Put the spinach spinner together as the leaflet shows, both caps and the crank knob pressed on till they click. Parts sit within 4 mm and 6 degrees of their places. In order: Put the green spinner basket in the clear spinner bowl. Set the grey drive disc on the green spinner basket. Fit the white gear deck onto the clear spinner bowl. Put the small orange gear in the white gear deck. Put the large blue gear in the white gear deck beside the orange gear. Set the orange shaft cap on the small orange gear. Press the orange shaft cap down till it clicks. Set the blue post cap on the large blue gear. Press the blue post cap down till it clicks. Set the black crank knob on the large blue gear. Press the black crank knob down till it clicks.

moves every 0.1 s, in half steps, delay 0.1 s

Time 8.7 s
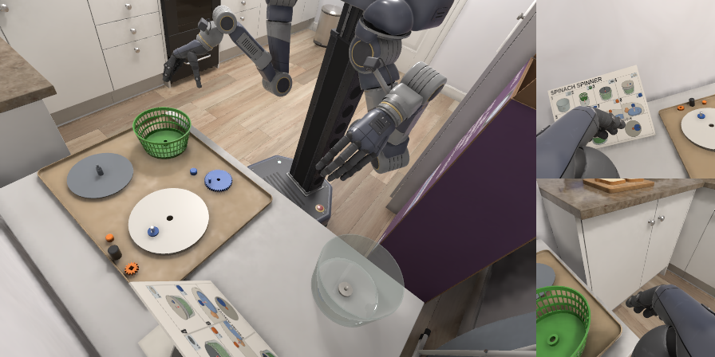C548 R446641471495586449403507521096t515488623i521606624m504606625r487607622l472604602e531650505 L551608367456590500548524584096t515512623i521394624m504394625r487393622l472396602e612639407

B539447535
B537449534
B534451533
B532455530
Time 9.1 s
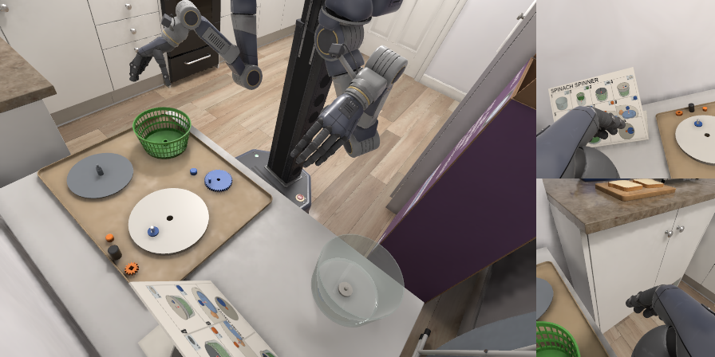C548 R421641467501586449401507511096t515488623i521606624m504606625r487607622l472604602e502650510 L537608374456590495539524589096t515512623i521394624m504394625r487393622l472396602e593640421

B528460526
B523466522
B518473518
B513481513
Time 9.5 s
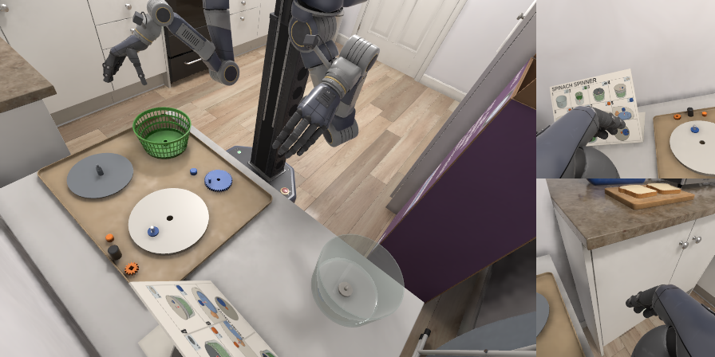C548 R404641463505586449400507503096t515488623i521606624m504606625r487607622l472604602e480650512 L526608380457590491532524592096t515512623i521394624m504394625r487393622l472396602e579640431

B508489507
hold
hold
hold
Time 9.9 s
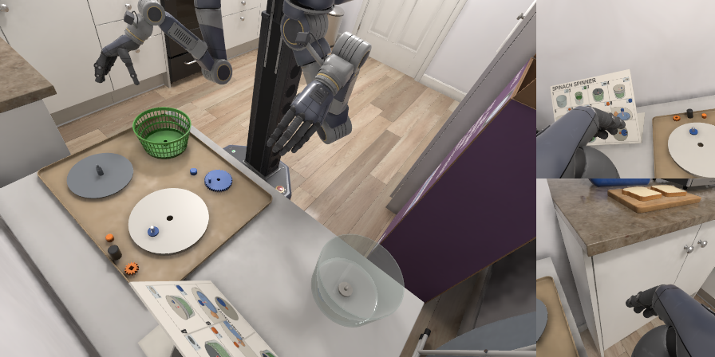C548 R400641462506586449400507501096t515488623i521606624m504606625r487607622l472604602e473650512 L524608380457590491530524592096t515512623i521394624m504394625r487393622l472396602e574640434

hold
hold
hold
Li499500500m500504500
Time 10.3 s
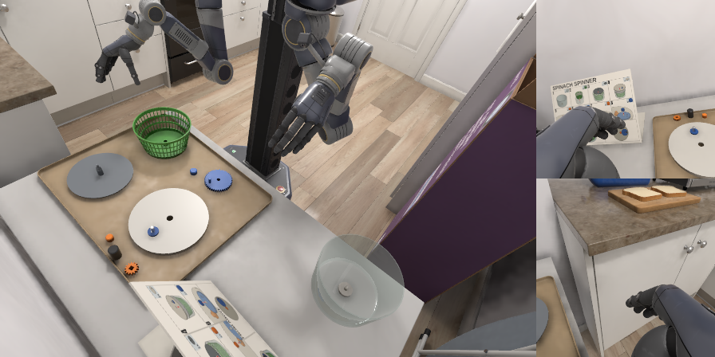C548 R401641461505586449400507501096t515488623i521606624m504606625r487607622l472604602e474650512 L525608380457590491530524592096t515512623i521394624m504394625r487393622l472396602e574640434

Li498500500m500524497r500516501l500505502
Li496500500m501550480r500543492l502529507
Li495500500m502555456r502562465l506558491
Lm502534457r503548448l507558463
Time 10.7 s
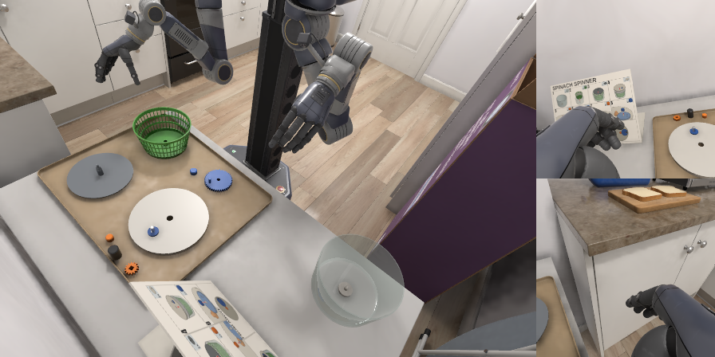C548 R401641461505586449400507501096t515488623i521606624m504606625r487607622l472604602e474650512 L525608380457590491530524592078t515512623i517394624m505444605r488438612l474428608e574640434

Lm501512473l505533455
Lm500503492l501507467
Lm500501495r500500495l500500489
Lt500498501i500502501r500499495l500500495
